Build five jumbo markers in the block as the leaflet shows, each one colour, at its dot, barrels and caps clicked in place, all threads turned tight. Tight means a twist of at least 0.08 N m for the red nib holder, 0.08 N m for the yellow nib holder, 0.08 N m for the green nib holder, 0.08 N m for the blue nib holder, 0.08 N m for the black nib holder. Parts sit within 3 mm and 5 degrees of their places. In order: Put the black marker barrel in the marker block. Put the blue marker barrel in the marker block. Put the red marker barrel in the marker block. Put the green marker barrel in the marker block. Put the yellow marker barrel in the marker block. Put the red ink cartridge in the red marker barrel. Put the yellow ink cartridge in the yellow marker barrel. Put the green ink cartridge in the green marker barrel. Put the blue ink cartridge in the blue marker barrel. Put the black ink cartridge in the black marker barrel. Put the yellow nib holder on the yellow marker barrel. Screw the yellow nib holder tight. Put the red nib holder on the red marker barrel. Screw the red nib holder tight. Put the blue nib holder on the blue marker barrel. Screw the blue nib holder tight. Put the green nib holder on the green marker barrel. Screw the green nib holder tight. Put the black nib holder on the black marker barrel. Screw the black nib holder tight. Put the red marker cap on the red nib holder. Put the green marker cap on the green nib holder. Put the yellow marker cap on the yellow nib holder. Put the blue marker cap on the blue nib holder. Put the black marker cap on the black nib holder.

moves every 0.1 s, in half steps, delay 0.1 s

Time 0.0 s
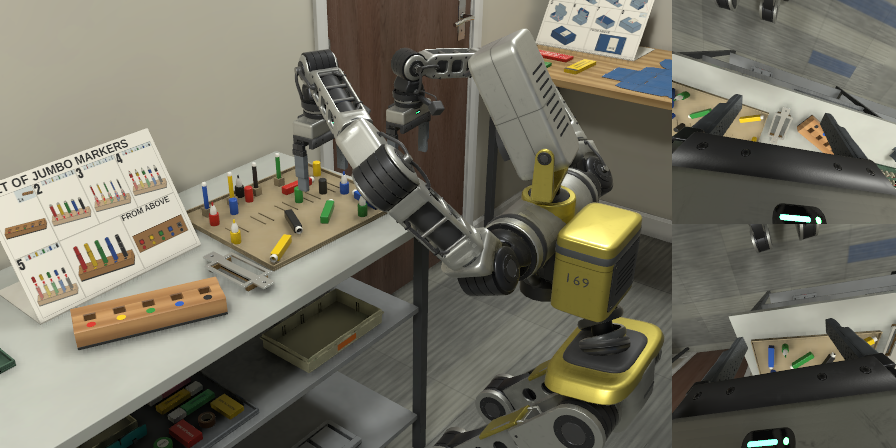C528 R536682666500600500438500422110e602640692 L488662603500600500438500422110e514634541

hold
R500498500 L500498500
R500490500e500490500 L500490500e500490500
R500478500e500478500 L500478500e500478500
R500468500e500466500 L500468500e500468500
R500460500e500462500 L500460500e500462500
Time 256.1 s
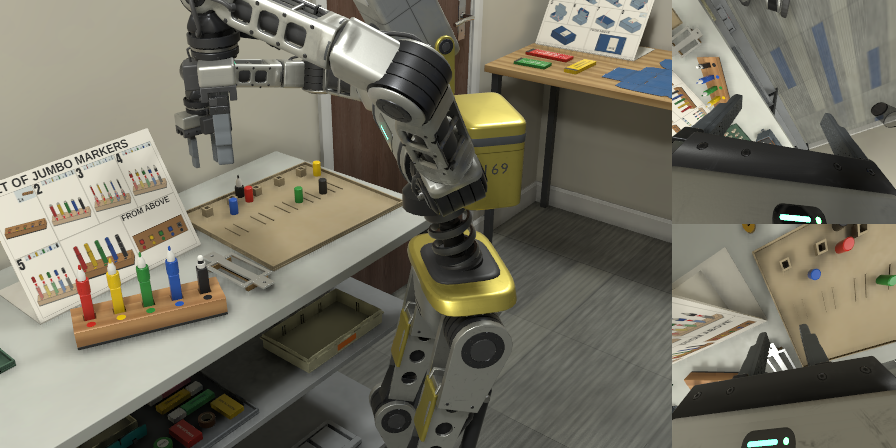C528 R420688688500600500581500559043e489642707 L456607514500600500512500401110e518578488

R525520605500462500500
R525524605500462500500
R525530603500464500500
R524538599500464500500
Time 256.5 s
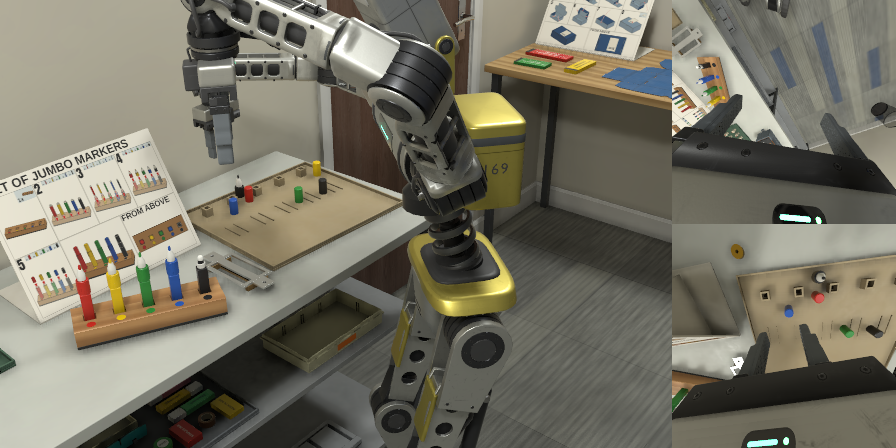C528 R425692711500600500562500579043e497640712 L456607514500600500512500401110e518578488

R521552588502468500500
R517562572502474501500
R511560545500484502500
R505550521500492500500
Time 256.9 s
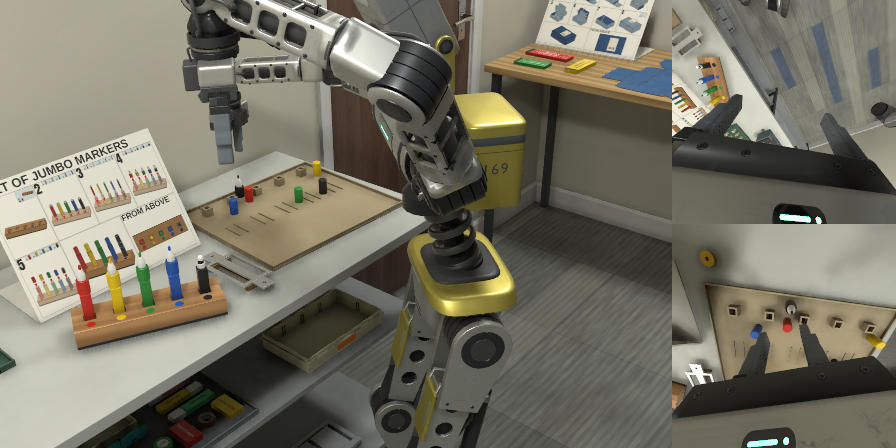C528 R430702729500600500542500591043e500641713 L456607514500600500512500401110e518578488

R499528506
R500510500
hold
hold
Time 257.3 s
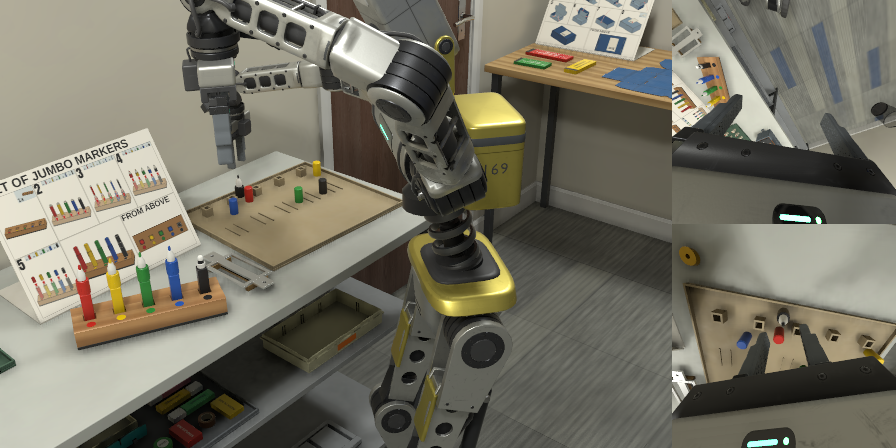C528 R430709732500600500539500592043e499643712 L456607514500600500512500401110e518578488

R498520499
R498544499
R500558498
R500562498
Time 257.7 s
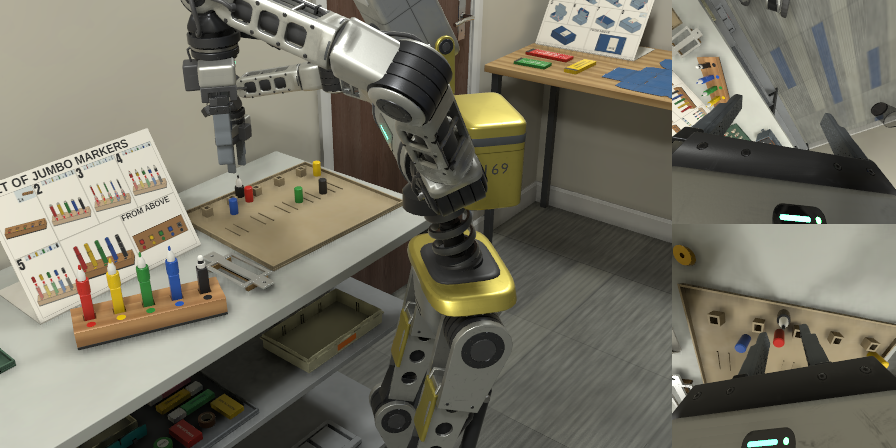C528 R430713732500600500539500592043e498645711 L456607514500600500512500401110e518578488

R500556500
R498546500
R500534500
R500524498
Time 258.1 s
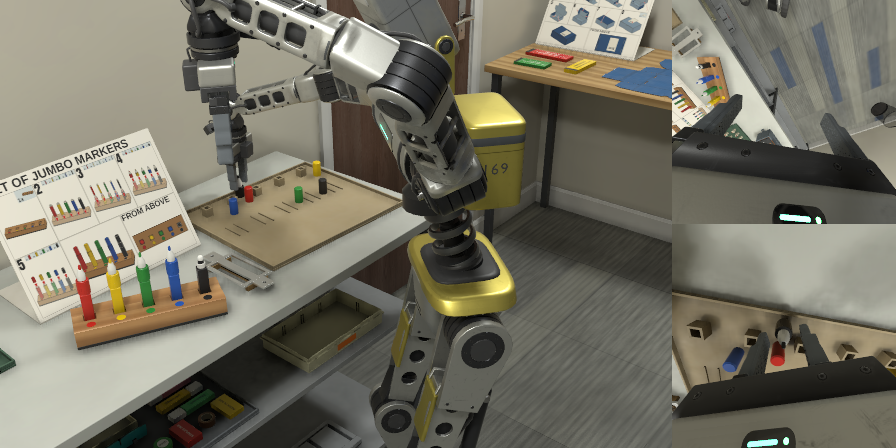C528 R430725732500600500539500592043e495649709 L456607514500600500512500401110e518578488

R500512500
hold
hold
R500500500500500500460
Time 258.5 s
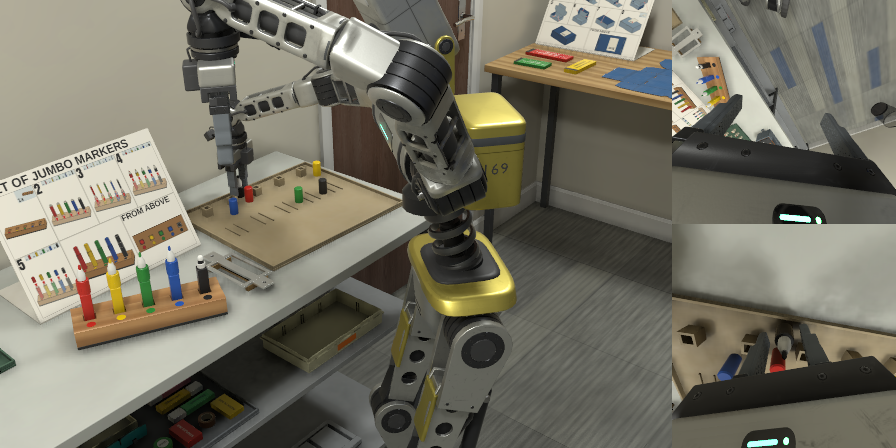C528 R430728732500600500539500592043e494651708 L456607514500600500512500401110e518578488

R500500500500500500460
R500500500500500500474
hold
hold
hold
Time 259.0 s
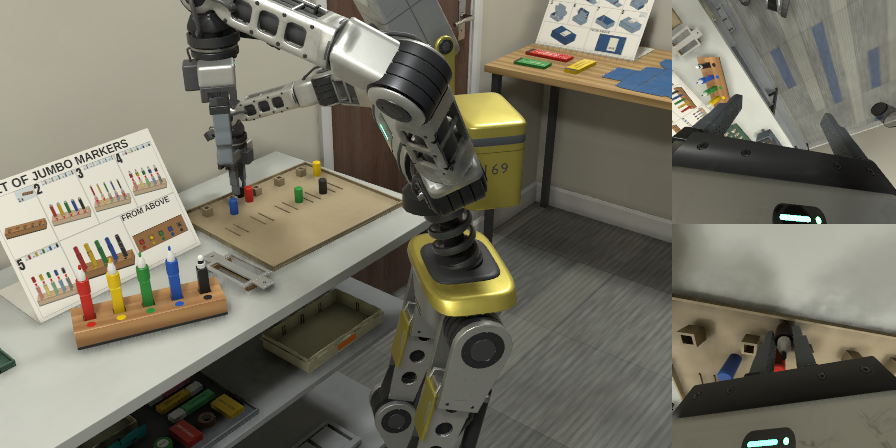C528 R430729732500600500539500592024e494651708 L456607514500600500512500401110e518578488

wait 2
R500472500
R501444494500494500500
R499422478500478502500
R498416455500462500500
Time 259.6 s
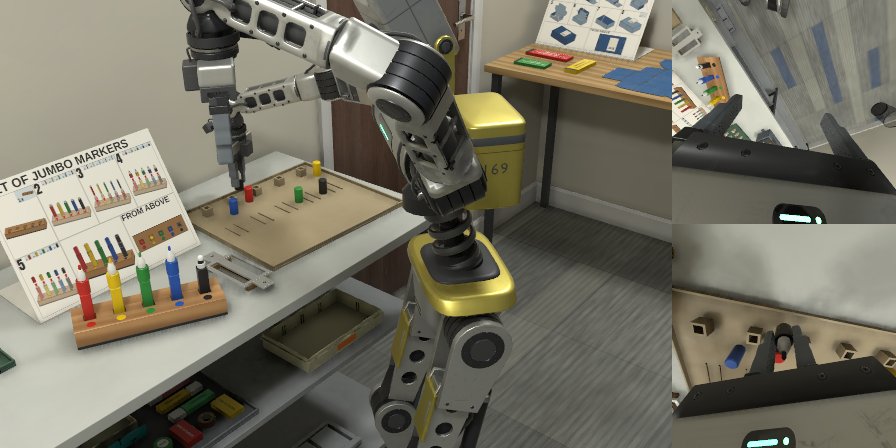C528 R430721731500600500536500593024e496648710 L456607514500600500512500401110e518578488

R497422435500448500500
R495434419500438500500
R497446408500434498500
R495456402500434498500
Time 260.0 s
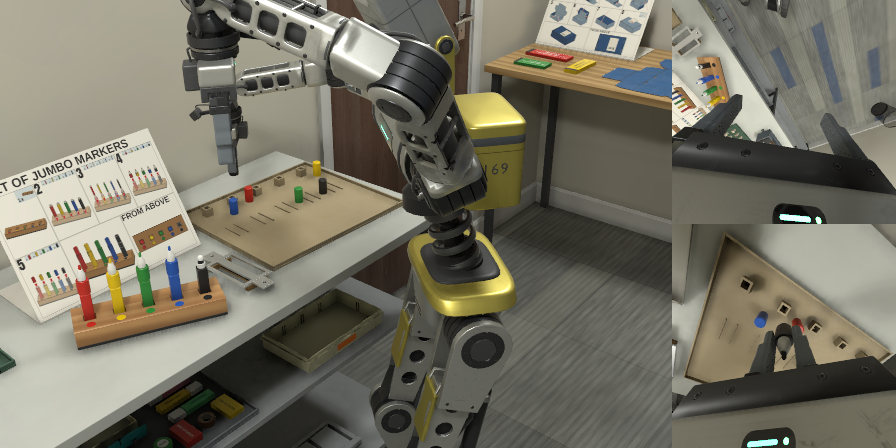C528 R429705716499600501496499600024e501642713 L456607514500600500512500401110e518578488

R494464399498434499500
R496470396498432499500
R496474396498432500500
R493478395500434500500
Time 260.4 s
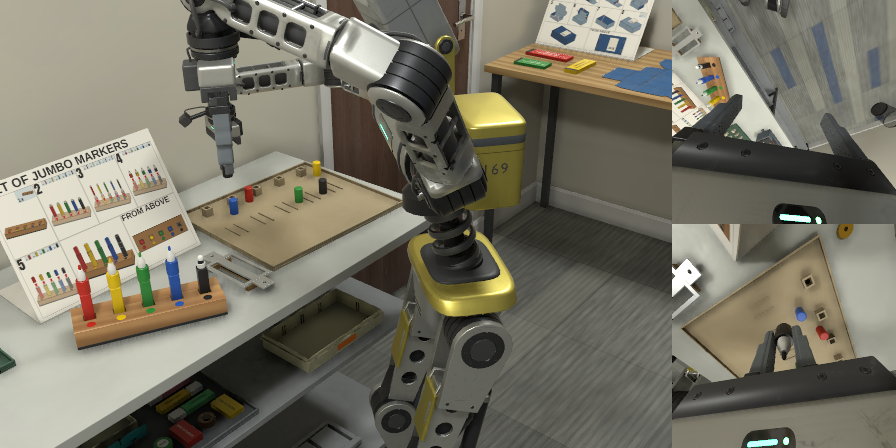C528 R428697694500600500449500586024e499642712 L456607514500600500512500401110e518578488

R493480395500434500500e460510481
R495482394500434500500e455510476
R495484394500434498500e452510472
R495488392498434499500
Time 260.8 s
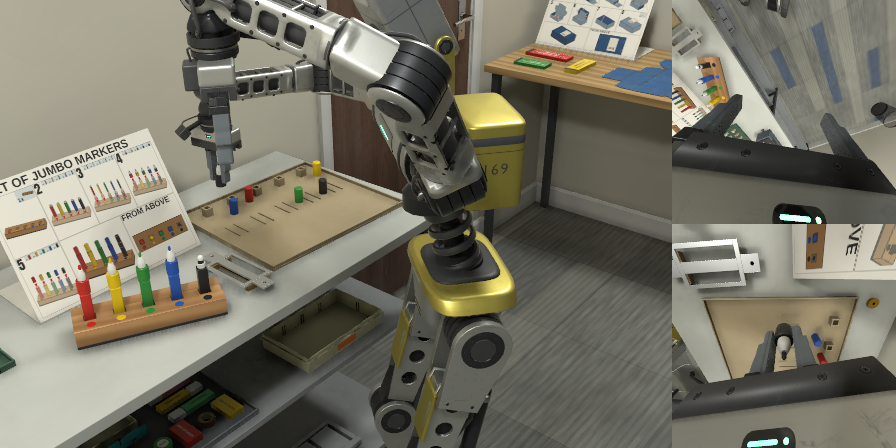C528 R427693672499600500414499551024e491644708 L456607514500600500512500401110e518578488

R495490392498434500500
R495490394500434500500
R495492394500434500500
R495494394500434500500
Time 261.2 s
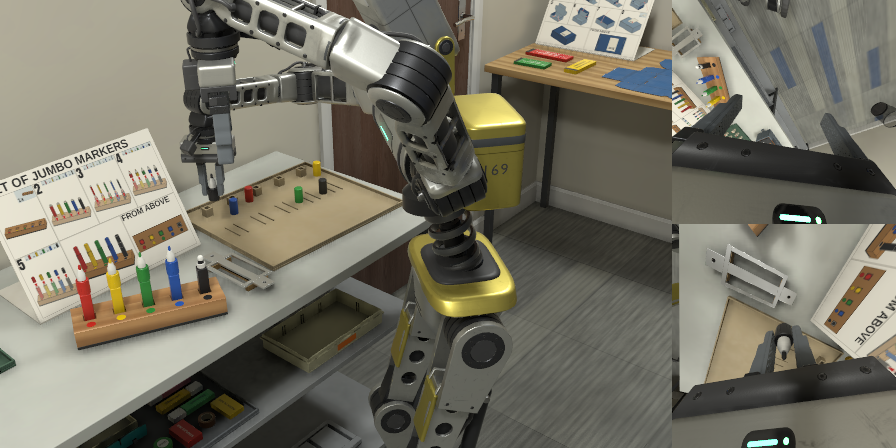C528 R426691649500600500400500504024e479647700 L456607514500600500512500401110e518578488

R495496392500434500500
R495498392500434500500
R495500392498434500500
R495502394498436500500
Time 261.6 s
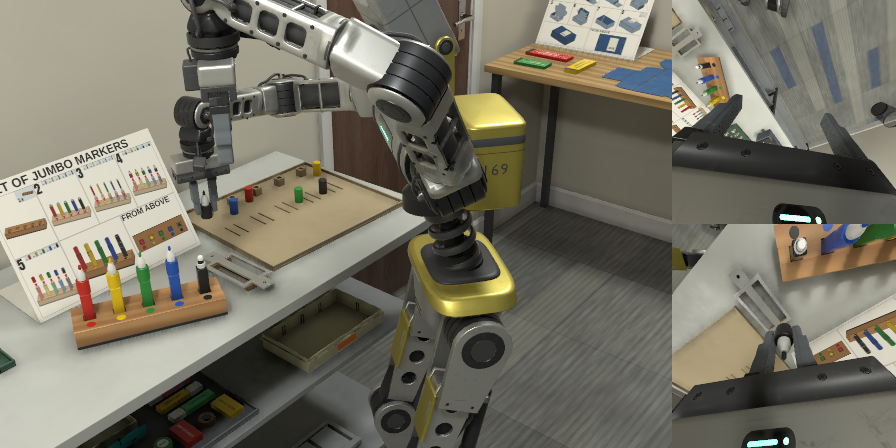C528 R425690626500600500410500456024e467649686 L456607514500600500512500401110e518578488

R496508398498444500500
R496514404500454500500
R496522431500472500500
R498526459500488500500
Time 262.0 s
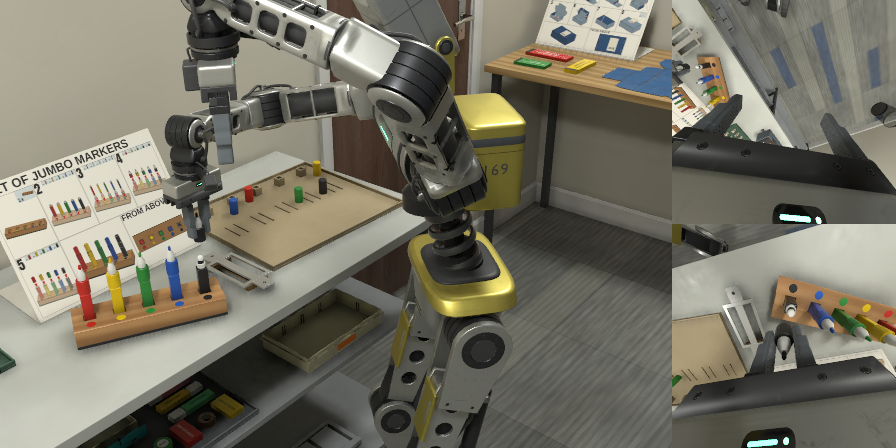C528 R424692605501600500434500425024e458649669 L456607514500600500512500401110e518578488

R500520484498496500500
hold
hold
hold
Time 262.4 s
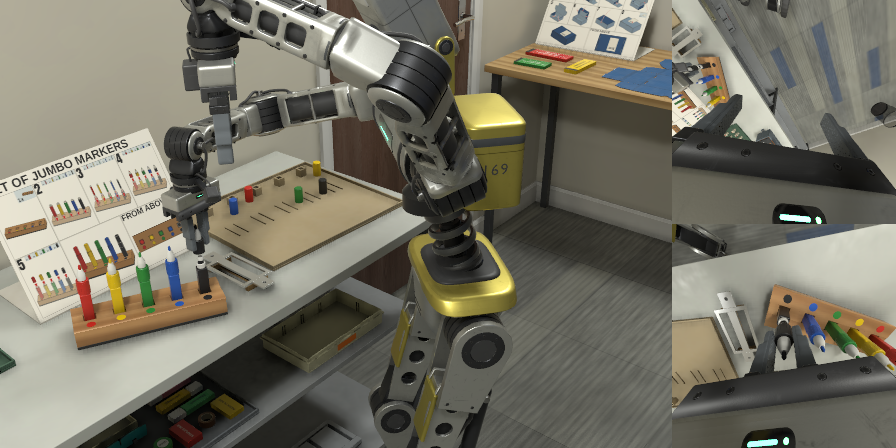C528 R424695601500600499436500423024e457651665 L456607514500600500512500401110e518578488

R500508502
R501516504502500500500
R501520504
R500522500
R500524500
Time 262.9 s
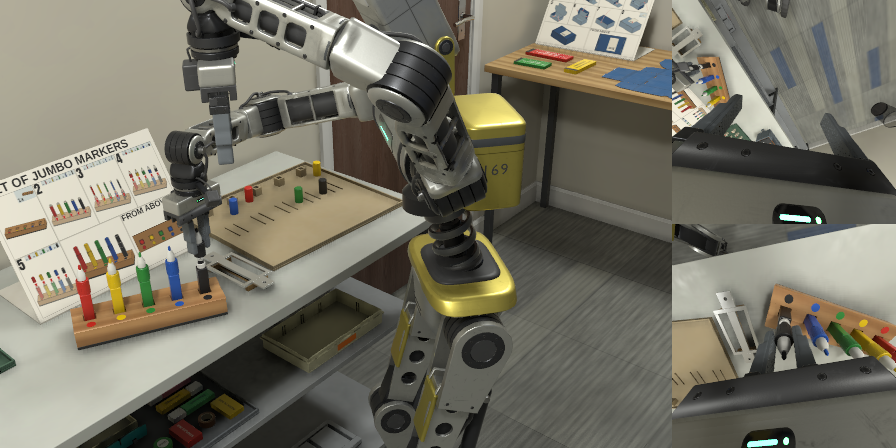C528 R424698602501600500436500423024e457652665 L456607514500600500512500401110e518578488

R500522500
R500516500
R500510500500508502500
R500506500500542500500
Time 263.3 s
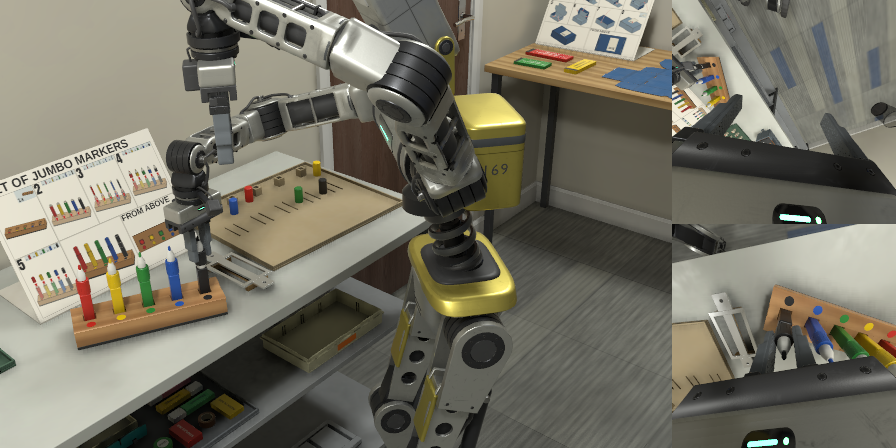C528 R424703602500600500436500423024e458654665 L456607514500600500512500401110e518578488

R500506500500580500500
R500506500500600500500
R500506500500604500500
R500506500500604500500
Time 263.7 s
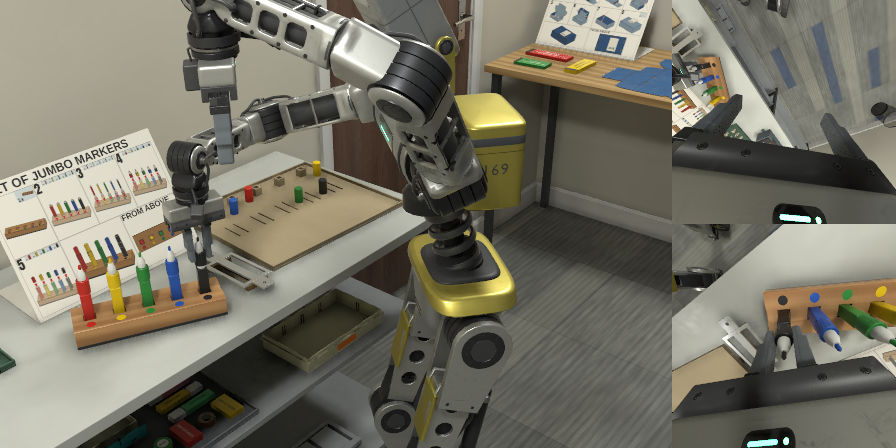C528 R424703602500600500408500461024e458655665 L456607514500600500512500401110e518578488

R500506500500604500500
R500506500500604500500
R500506500500606500500
R500506500500606500500e506522492
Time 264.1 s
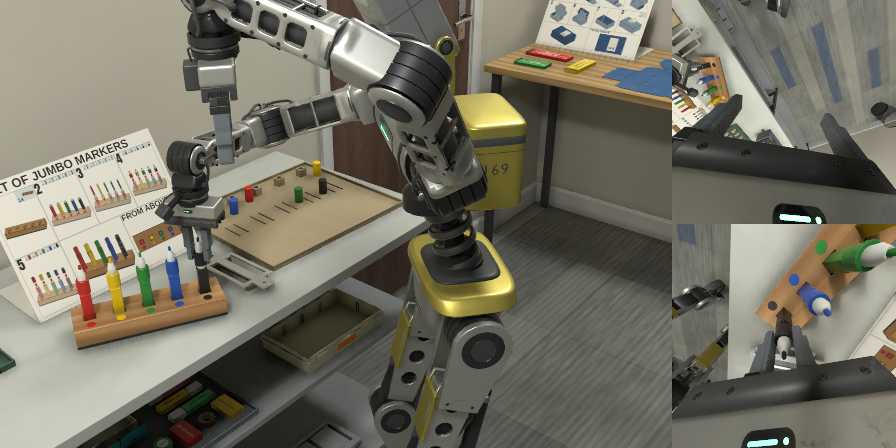C528 R424703602500600500406500535024e459658664 L456607514500600500512500401110e518578488

R500506502500604500500
R500506502500604500500e502504501
R500506500500604500500
R500506500500604498500
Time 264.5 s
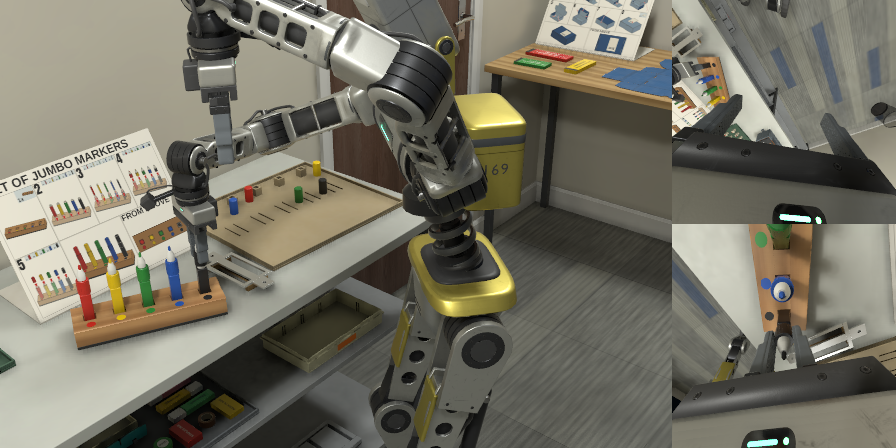C528 R424703602500600500457500590024e460661663 L456607514500600500512500401110e518578488

R500506500500606498500e500502500
R502506500500606500500
R502506501500604500500
R502506500500604500500e500498502
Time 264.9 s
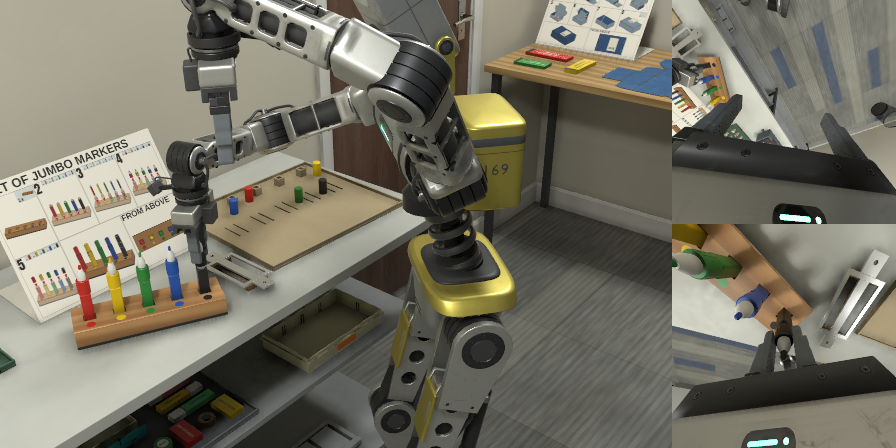C528 R424703602500600500532500595024e460661663 L456607514500600500512500401110e518578488

R500506500500604498500
R500506500500604498500
R502506500500606500500
R502506500500606500500
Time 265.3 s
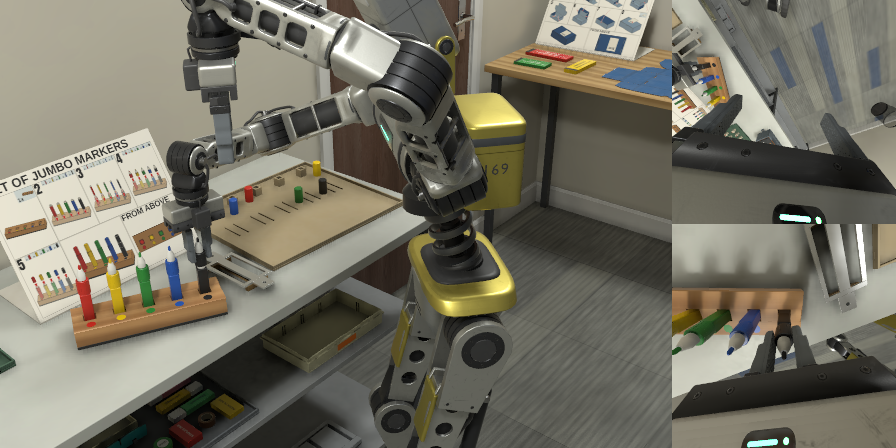C528 R424703602500600500588500547024e460662663 L456607514500600500512500401110e518578488

R502506500500598498515
R500506500500562498500
hold
hold
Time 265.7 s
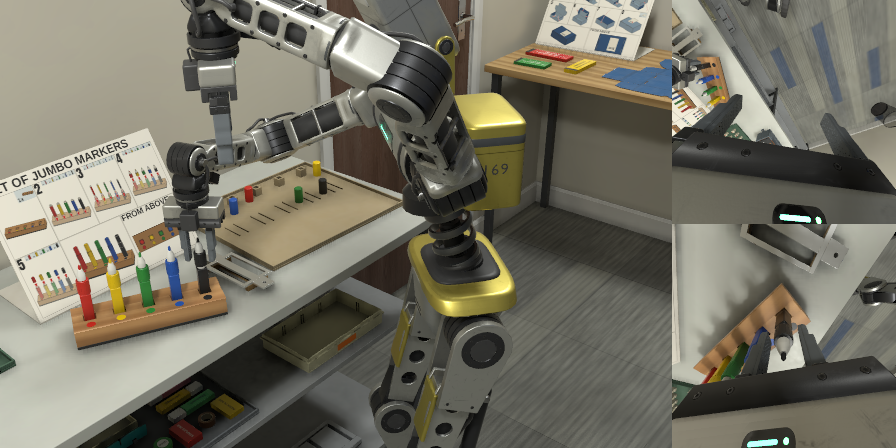C528 R424704602500600500599500485039e461665661 L456607514500600500512500401110e518578488

R500498500498494500500
R500500500498456500500
R500500500500412500500
R500500500500392502500
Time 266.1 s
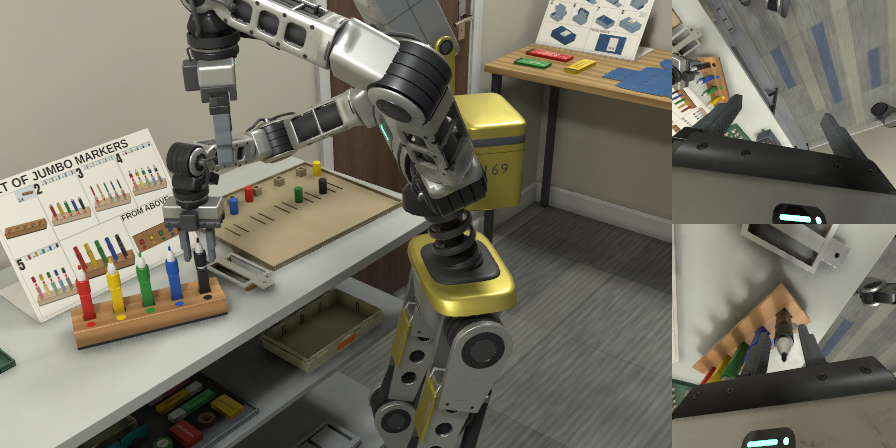C528 R424704602500600500600500496039e461665662 L456607514500600500512500401110e518578488

R500500500500390502500
R500500500500388500500
R500500500500388500500
R500500500500388500500
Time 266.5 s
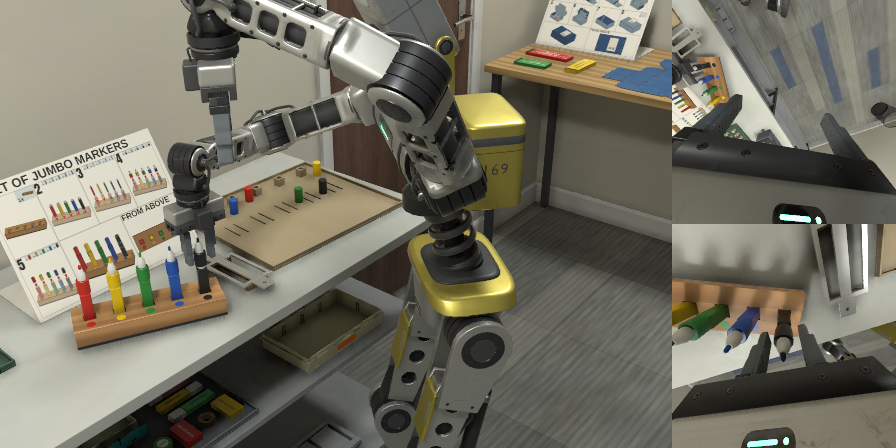C528 R424704602500600500572500570039e460661663 L456607514500600500512500401110e518578488

R500500500500388500500
R500500500498390500500
R500500500498390500500
R500498500500388500500
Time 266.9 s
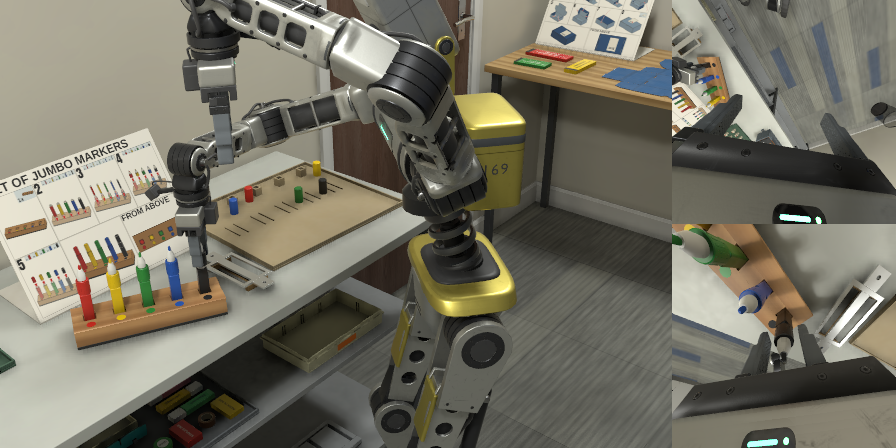C528 R424704602500600499498501600039e459657665 L456607514500600500512500401110e518578488

R500500500500388500500
R500500500500388500500
R500500500500390500500
R500500500498390500500
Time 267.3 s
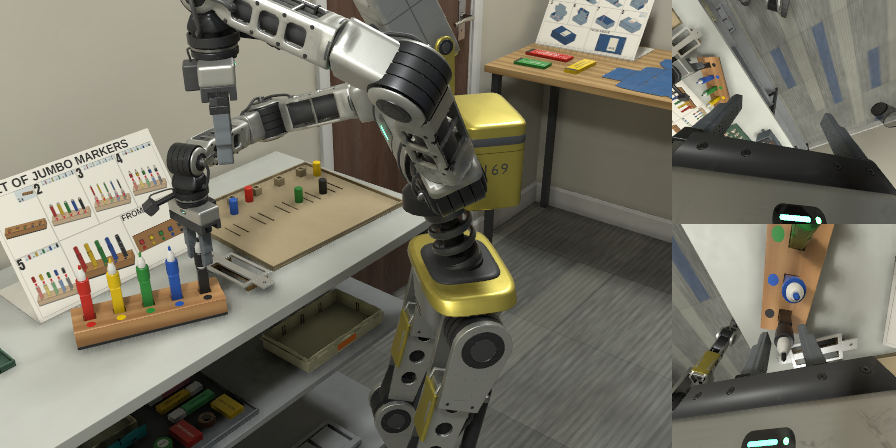C528 R424704602500600499425501566039e458654666 L456607514500600500512500401110e518578488

R500500500498388500500
R500500500500388500500
R500500500500388500500
R500500500498388500500
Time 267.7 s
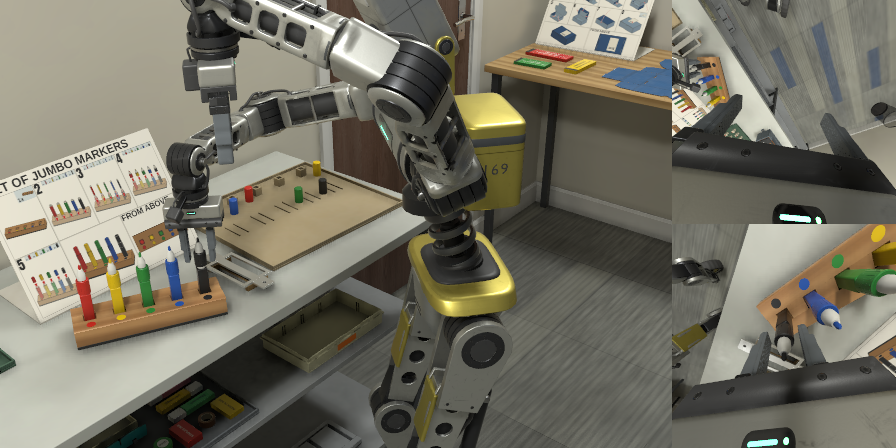C528 R424704602501600499400501490039e457651666 L456607514500600500512500401110e518578488

R500500500498390500500
R500498500500390502500
R500500500500388502500
R500500500500388500500
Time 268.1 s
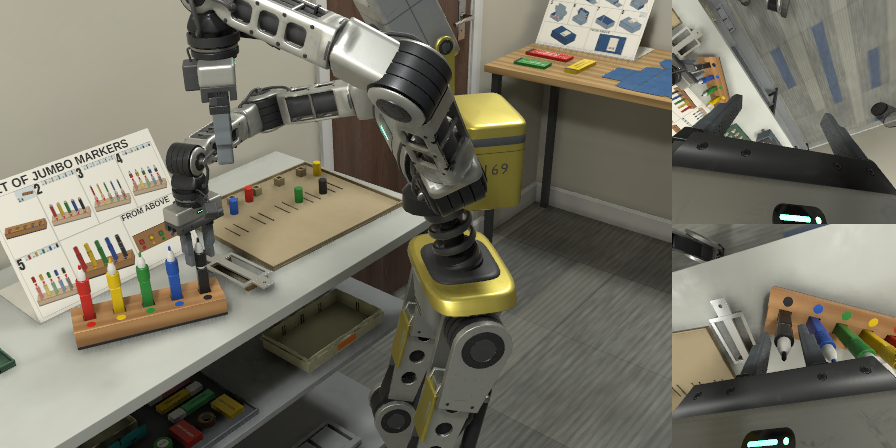C528 R424704602501600500439500421039e457649666 L456607514500600500512500401110e518578488

R500500500500388500500
R500500500500388500500
R500500500500388500500
R500500500500390500500
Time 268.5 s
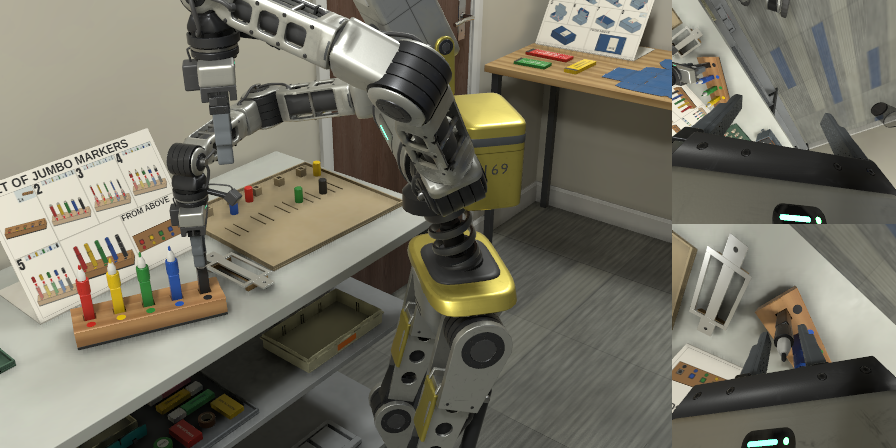C528 R424704602500600500517500402039e457647666 L456607514500600500512500401110e518578488

R500500500500396500500
R500500500500434500500
R500500500500476500500
hold
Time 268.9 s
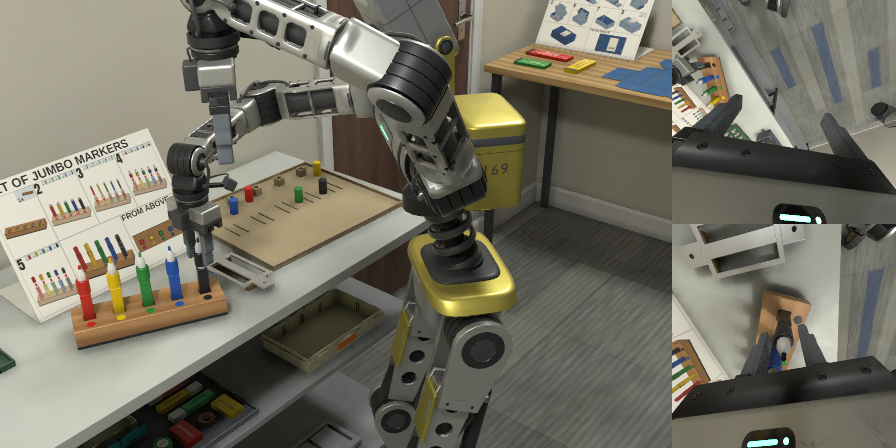C528 R424704602500600500576500435039e456645666 L456607514500600500512500401110e518578488

R500500500500500500480
hold
hold
hold
